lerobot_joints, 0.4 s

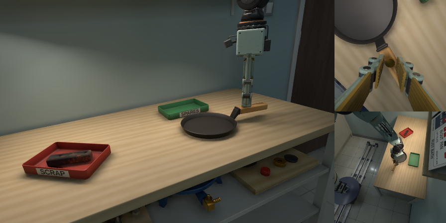R joints -28 54 94 0 32 164, 773 389 885, 0 0 -100, 69 -72 0, 30. Torso joints 222. Camera 241 927 1115, 87 -35 -34, -40 -91 -8
{"j1.pos": -27.6, "j2.pos": 53.8, "j3.pos": 94.1, "j4.pos": -0.1, "j5.pos": 32.0, "j6.pos": 163.8, "grip.pos": 17, "t1.pos": 222.4}

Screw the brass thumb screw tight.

{"j1.pos": -27.7, "j2.pos": 53.5, "j3.pos": 94.1, "j4.pos": -0.1, "j5.pos": 32.4, "j6.pos": 163.9, "grip.pos": 23, "t1.pos": 222.4}
